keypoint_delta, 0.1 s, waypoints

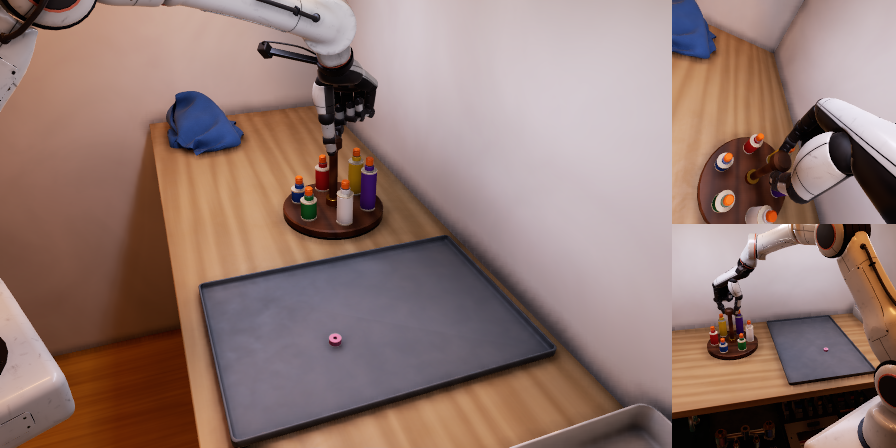R 0 431 1013, 0 100 0, 25 0 97, 16, tips 20 40 176, 22 92 178, 10 63 99, -14 59 88, -31 58 79. Base. Camera 603, 0 53 85, 100 -1 0

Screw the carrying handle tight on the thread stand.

R500499500497500496500501504t501496500i500504500m500500499r500500500l500500499 B500500500
